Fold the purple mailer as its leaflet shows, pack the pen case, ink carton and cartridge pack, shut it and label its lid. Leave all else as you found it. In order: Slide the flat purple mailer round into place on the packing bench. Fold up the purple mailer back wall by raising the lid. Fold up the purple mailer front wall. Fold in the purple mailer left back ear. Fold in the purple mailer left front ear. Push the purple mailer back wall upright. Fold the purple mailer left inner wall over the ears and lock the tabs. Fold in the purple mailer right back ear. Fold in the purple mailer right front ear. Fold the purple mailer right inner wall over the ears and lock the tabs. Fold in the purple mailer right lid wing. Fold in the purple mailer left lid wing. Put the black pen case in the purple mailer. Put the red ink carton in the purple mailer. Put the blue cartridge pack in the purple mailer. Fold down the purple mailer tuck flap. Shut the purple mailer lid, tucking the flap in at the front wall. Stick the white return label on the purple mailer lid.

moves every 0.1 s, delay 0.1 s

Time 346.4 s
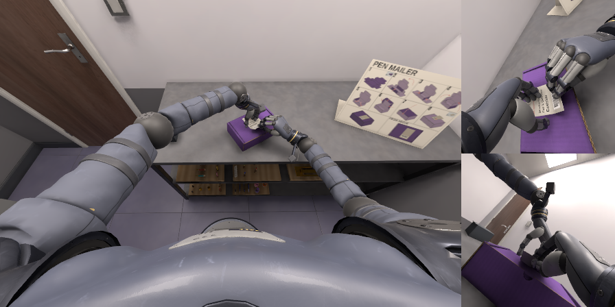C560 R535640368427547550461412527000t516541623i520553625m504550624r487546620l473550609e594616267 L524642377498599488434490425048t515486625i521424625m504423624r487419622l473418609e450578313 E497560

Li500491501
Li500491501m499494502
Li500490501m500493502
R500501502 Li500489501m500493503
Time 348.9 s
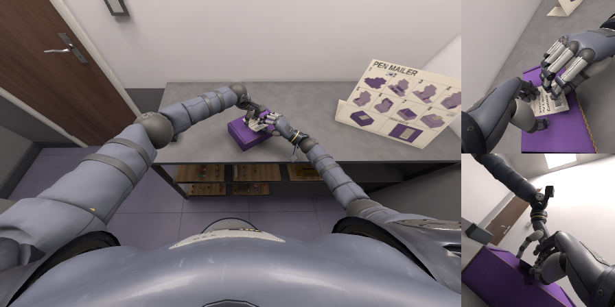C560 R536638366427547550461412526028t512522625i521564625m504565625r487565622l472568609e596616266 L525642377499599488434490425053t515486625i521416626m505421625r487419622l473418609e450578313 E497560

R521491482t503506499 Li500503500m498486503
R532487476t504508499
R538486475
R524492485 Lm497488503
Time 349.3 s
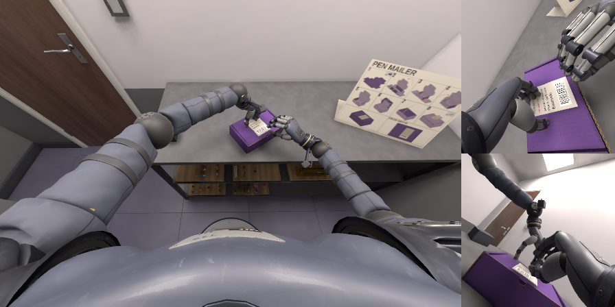C560 R547633358427547550461412526022t515528624i521564626m504565625r487565622l472568609e603613258 L525642377498599489434490426052t515486625i521419626m505419625r487419622l473418609e450579314 E497560

R507499497
L494511502
hold
L494511502
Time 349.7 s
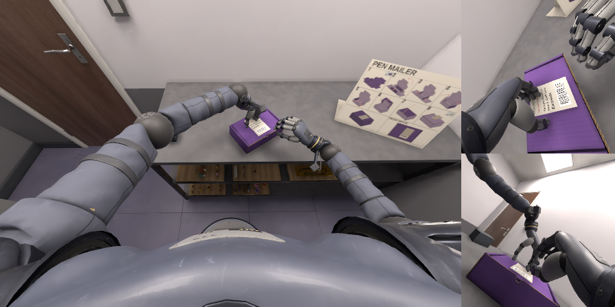C560 R551631355427547550461412526021t515529624i521564626m504565625r487565622l472568609e608610253 L525642377498599489434490426053t515486625i521419626m504418625r487419622l473418609e450578314 E497560

hold
R500502503 Lm498490503
R500503504 Lm498491503
Lm499492503
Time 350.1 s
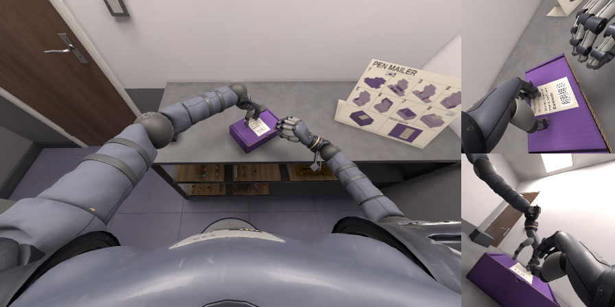C560 R551632355427547550461412526021t515529624i521564626m504565625r487565622l472568609e608610254 L525642377498599489434491426053t515486625i521419626m503417625r487419622l473418609e450578314 E497560

Lm499493503
hold
Lm499494503
L496507497
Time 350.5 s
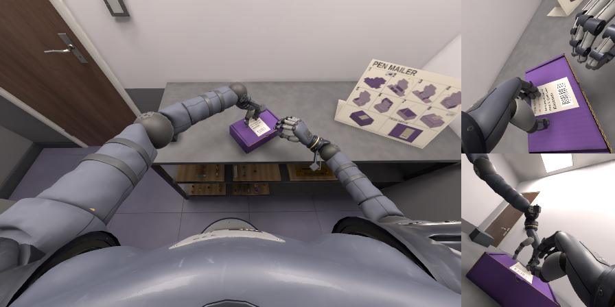C560 R551632355427547550461412526021t515529624i521564626m504565625r487565622l472568609e607610254 L525642377498599489434491425053t515486625i521419626m503417626r487419622l473418609e450578314 E497560

L500495491m499495503
L507488483m500497502e493489505
L516489473m501502500e494487505
L517496470499500500500m501506498e496495502
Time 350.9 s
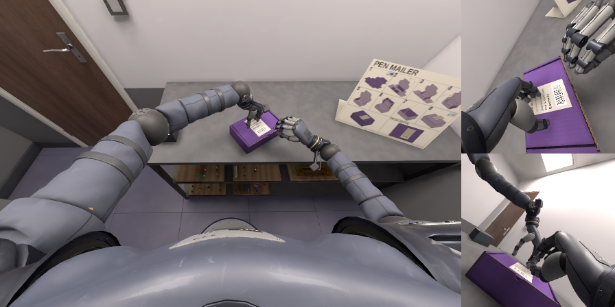C561 R551632355427547550461412527021t515529624i521564626m504565625r487565622l472568609e608610252 L527638371497599487435488425056t515486625i521419626m503412628r487419622l473418609e447576313 E497560

L511506478m501507497
L505512490
L502515497
L499510502
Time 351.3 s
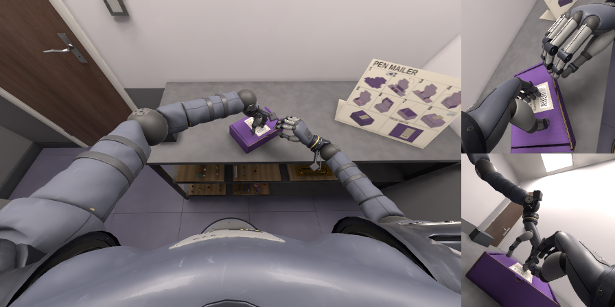C560 R551632355427547550461412526021t515529624i521564626m504565625r487565622l472568609e608610253 L531641364497599486435488425052t515486625i521419626m504419625r487419622l473418609e447576314 E497560

L495494508
L488487517
L482489528
L481498530
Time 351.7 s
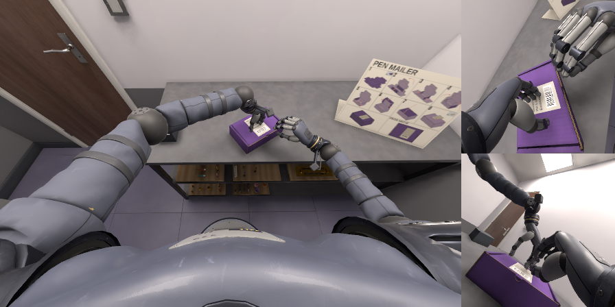C560 R551632355427547550461412526021t515529624i521564626m504565625r487565622l472568609e607610253 L528639369497599486435488425052t515486625i521419626m504420625r487419622l473418609e447576314 E497560

L486505524
L491510515
L496513507
L498512503
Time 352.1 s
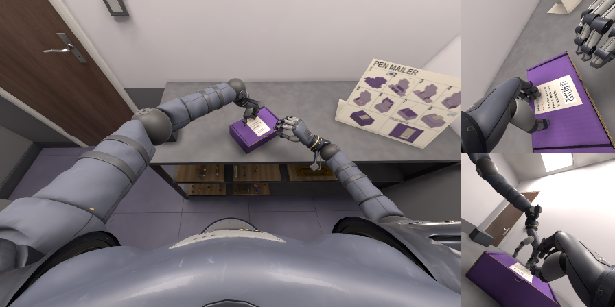C560 R551632355427547550461412527021t515529624i521564626m504565625r487565622l472568609e607610253 L522641378497599486434488425051t515486625i521419626m504420625r487419622l473418609e449576314 E497560

L498509500
Lm500496502
hold
Lm500495502
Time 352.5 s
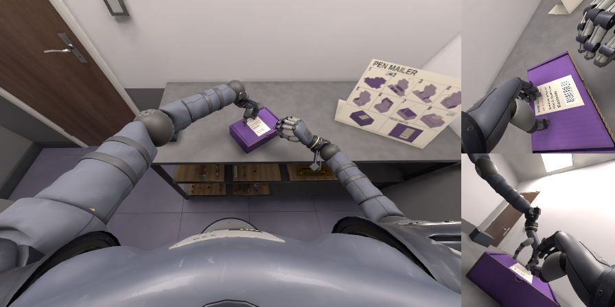C560 R551632355427547550461412526021t515529624i521564626m504565625r487565622l472568609e608610253 L523642379498599488434490425050t515486625i521421625m504423624r487419622l473418609e451577314 E497560

R500499501t500494500i500505500m500505500r500506500l500505500 L497500499m499494502
R500495501 L495481497i499498500m499493502e488487505
R501492500t500493500i500506500m500506500r500506500l500506500 L494466494t500504500i500496500m499490502r500496500l500499501
R501490498t500493500i500507500m500506500r500506500l500506500 L491467487i500496500m500496500
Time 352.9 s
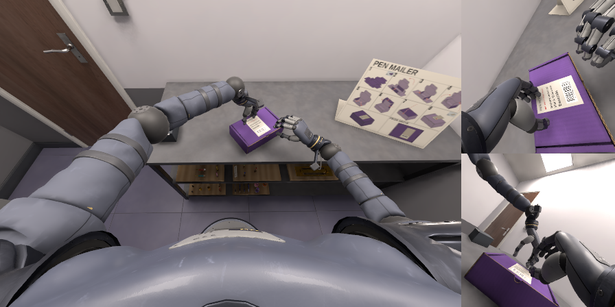C561 R551631355427547550461412527030t515524624i521569626m504570625r487570622l473572609e608610252 L521637378497599487435488425053t515486625i521419625m504417626r487419622l473418609e448575314 E497560

R500489497m500505500r500505500l500505500 L488477481t500507500i500494500m501497499r500494500l500493500
R500489498t500492500i500509500m500508500r500508500l500507500 L486483479l500495500
R501490499t500495500i500505500m500505500r500505500 L485486479t500507500i500494500m500496500r500494500l501496499
R501490499t500490500i500509500m500509500r500509500l500510500 L485487479i500495500m500496500r500495500l500496498
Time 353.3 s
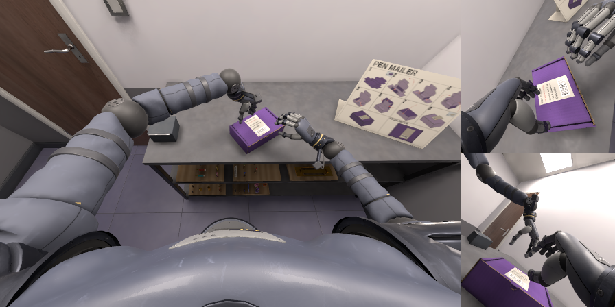C560 R551626354427547550461412527047t515516624i521578626m504578625r487578622l473580609e610608252 L516627370497599487435488425066t515493625i521413625m504413625r487413622l472411609e436570316 E497560

R501490499t500495500i500504500m500504500r500504500l500505500 L485487478t500506500i500494500m500494500r500494500l500493497
R501490498t500489500i500510500m500510500r500510500l500508499 L485486478t500505500i500495500m500495500r500495500l499493498e475492497
R500490498t500496500i500504500m500504500r500504500l500503500 L485486478t500507500i500493500m500493500r500493500l499491496
R500490499t500489500i500511500m500511500r500511500l500506498 L485486478t500506500m500494500l499493497
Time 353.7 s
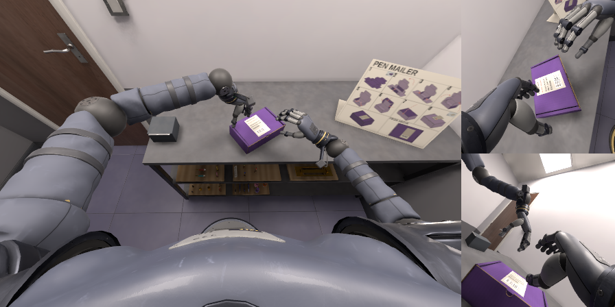C560 R552622354427547550461412527065t515507624i521587626m504587625r487587622l472590609e612606251 L510621361497599487435488425080t515501625i521405626m504406626r487405622l473406608e423568314 E497560

R501490499t500496500i500504500m500505500r500505500 L484487478t500507500i500494500m500493500r500493500l499493497
R501490499t500489500i499511500m500512500r500511500l500508497 L484486478i500496500
R501490498t500495500i499505500m500505500r500505500l499507497 L485486478t500506499i500494499m500493500r500493499l500495497
R500489498t500489499i500508499m500511500r500511499l500508496 L485486478
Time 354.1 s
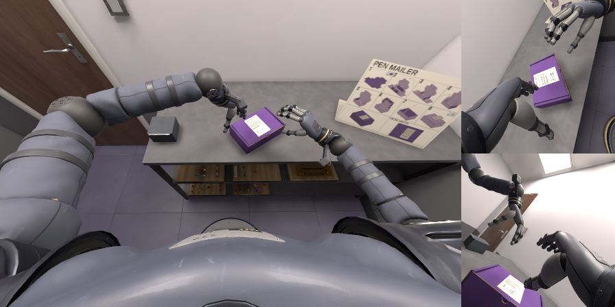C560 R552617353427547550461412527086t515497625i521598626m504597625r487598622l473594607e614604250 L503615351497599487435488425096t515508624i521397625m504398626r487397622l472399604e413565312 E497560

R501492499i500507498m500508500l500507497 L487489482
R500496500 L493494491
R500499500r500502500l499506497
Rl499505497 L501500500
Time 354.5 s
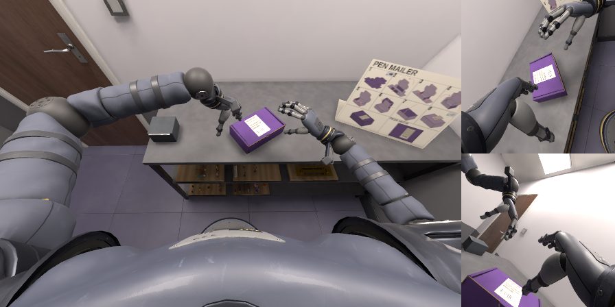C560 R552615353427547550461412526096t515489623i521605624m504606625r487606621l473600605e616603250 L498611345497599487435488425096t515512623i521396625m504394626r487393621l473398603e407563309 E497560

Rl499504498
hold
hold
R500499499
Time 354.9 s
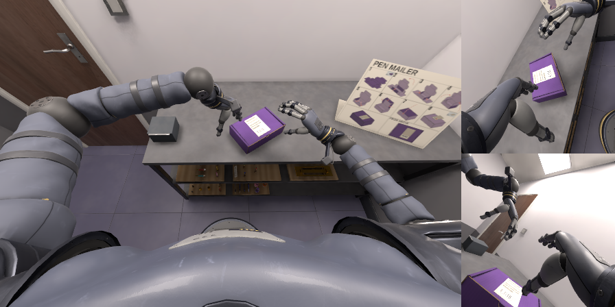C560 R552615353427547550461412527096t515488623i521606624m504606625r487607621l472604602e616602250 L499611345497599486435488425096t515512623i521396625m504394626r487393621l473397603e407563309 E497560

R500498498 L500499499
R500499498
hold
hold
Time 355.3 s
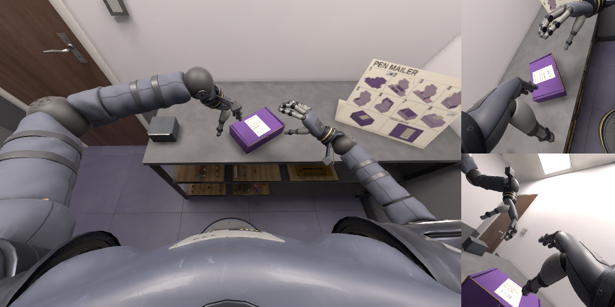C560 R552614352427547550461412527096t515488623i521606624m504606625r487607621l472605602e616602249 L499611345497599486435488425096t515512623i521396625m504394626r487393621l472397603e407563309 E497560

hold
hold
hold
hold
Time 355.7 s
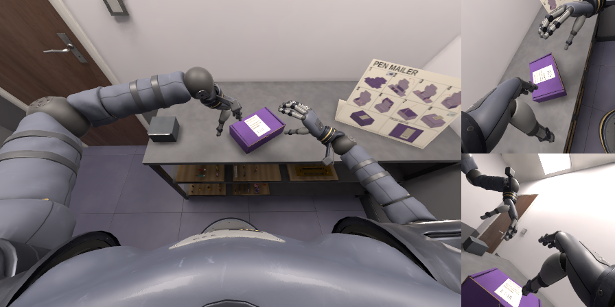C560 R552614352427547550461412527096t515488623i521606624m504606625r487607621l472605602e616602249 L499611345497599486435488425096t515512623i521396625m504394626r487393621l472397603e407563309 E497560

hold
hold
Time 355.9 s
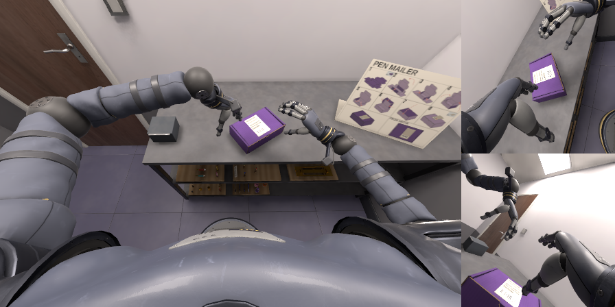C560 R552614352427547550461412527096t515488623i521606624m504606625r487607621l472605602e616602249 L499611345497599486435488425096t515512623i521396625m504394626r487393621l472397603e407563309 E497560

hold
hold
hold
hold
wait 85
done
